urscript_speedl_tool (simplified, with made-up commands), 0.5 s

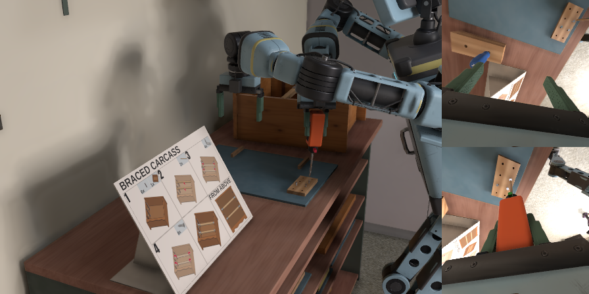R 279 556 1532, -4 94 -34, 99 7 7, 42. L 45 477 1486, -1 100 -1, 92 1 -40, 110. Base. Camera 750, -1 36 93, 100 2 0

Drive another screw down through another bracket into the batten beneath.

right: speedl(in_tool([-0.002, 0.021, 0.013, 0.10, 0.02, -0.05]), a=5)
right: rq_move(181)
left: speedl(in_tool([0.000, 0.000, 0.000, 0.00, 0.00, 0.00]), a=5)
left: rq_move(0)
set_base([0.000, 0.000, 0.000])
